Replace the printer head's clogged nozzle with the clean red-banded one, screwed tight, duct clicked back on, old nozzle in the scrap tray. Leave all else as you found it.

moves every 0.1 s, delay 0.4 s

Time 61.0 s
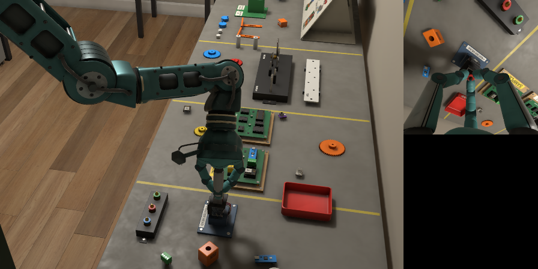C537 R504689447499600501498499600009t500487652i511506651m489506650e444617443

R498498500501447499500
R498498500501455499500
R499498500501466499500
R499498499502482499500
hold
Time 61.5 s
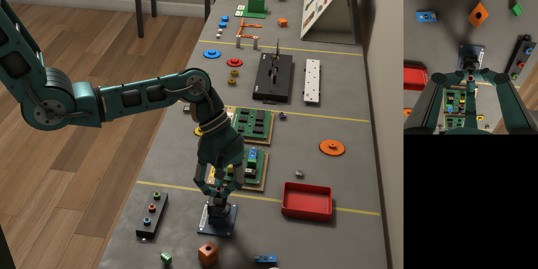C537 R504689447498600500411498546009t500487652i511506651m489506650e427625435

R499498500501499499500
hold
R499498500501501499500t500516491i482489488m517490489
Rt500504498i495497498m504497498
R499498500501503500500t500499500i501500500m499500500
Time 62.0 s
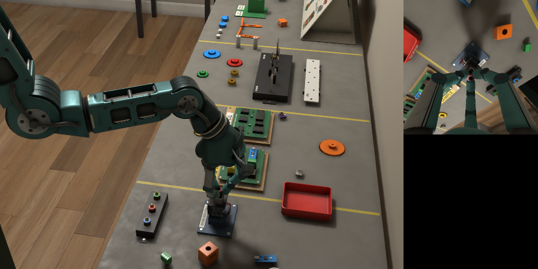C537 R504689447498600499400498497009t500487652i511506651m489506650e423626432

R499498500501504500500t500499500i501501500m499501500
R499499500501507500500t500499499i502501499m499501499
R499499500501516499500t500499499m499501499
R500499500501527499500t500495499i504503500m495503500
R500500501501538500500t500495500i505503501m495503501
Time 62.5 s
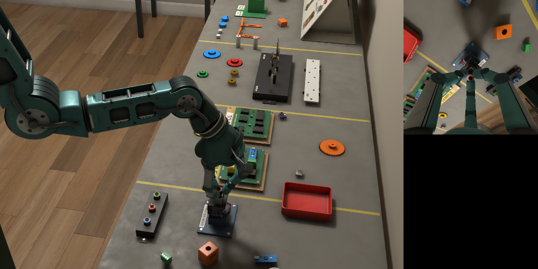C537 R504689447499600499400499498012t500485652i512507651m488507651e423626432

R500500501500546500500t500495501
R501499501500552500500t500498500i503502501m498501501
R502499501500556500500m499501501
R502500501500557500500t500501500
R501500501499557500500
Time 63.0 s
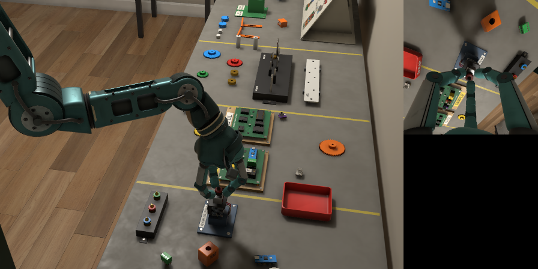C537 R504689447499600501407498536022t500480652i516509651m484509651e425626434

R500499500499557500500
R500499500500557500500
R500500500501557500500
R501500499500558501500
R501499499500557501500
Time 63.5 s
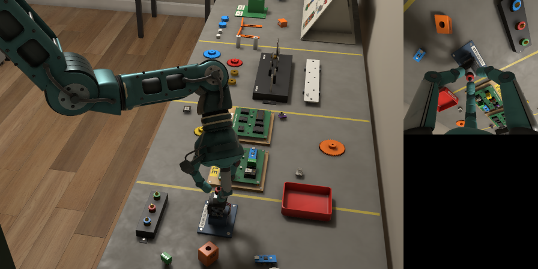C537 R504689447500600501482499598027t500478652i519511652m481511652e440619442

R500499499500557500500
R499500499500557500500
R500500499500557500500
R500500499500558500500
R500500499501557500500
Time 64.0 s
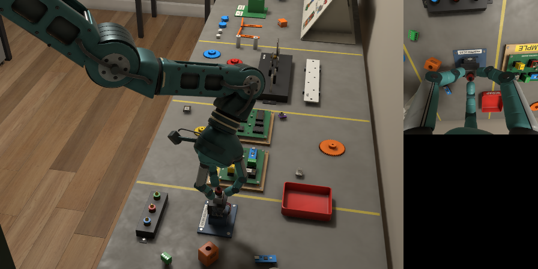C537 R504689447501600501577499564027t500478652i519511652m481511652e458606443

R500500500501557500500
R499500500500557500500
R499500500500557500500
R499500500500557500500
R499500500500557499500
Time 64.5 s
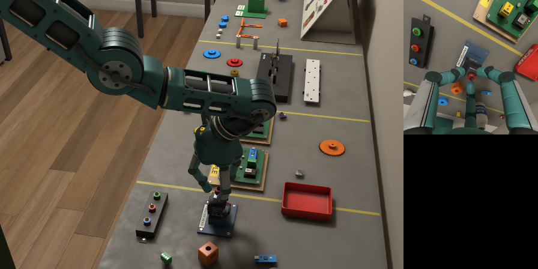C537 R504689447501600499593499463027t500478652i519511652m481511652e459607434

R499500499500557499500
R499500499500557500500
R499500500500557500500
R499501501500556499500
R500501501500553499500
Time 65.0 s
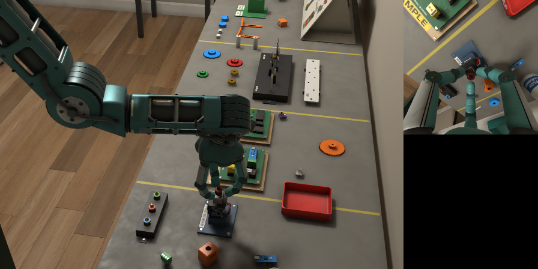C537 R504689447500600498513498401027t500478652i519511652m481511652e442619429

R500500501500545499500
R500499501500534499500
R500500501500519499500
hold
R500500500
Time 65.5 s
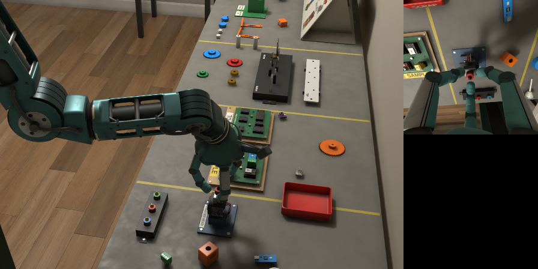C537 R504689447498600499421498439027t500478652i519511652m481511652e425626430

hold
R500500500
hold
R499501500
R499502500
hold
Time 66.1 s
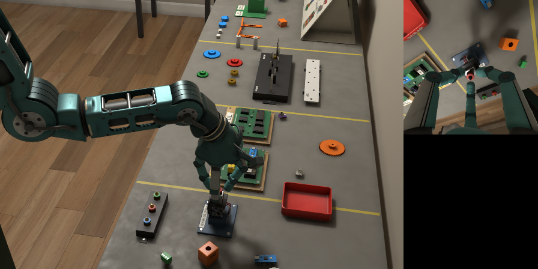C537 R504689447500600500406499466027t500478652i519511652m481511652e423626431

R500501500
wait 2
R501499500500499500500t500505500i497498500m504498500
R502499500500498501500i492496500
R501499499t500505500i497498500m504498500
Rt500505500i496498500m504498500
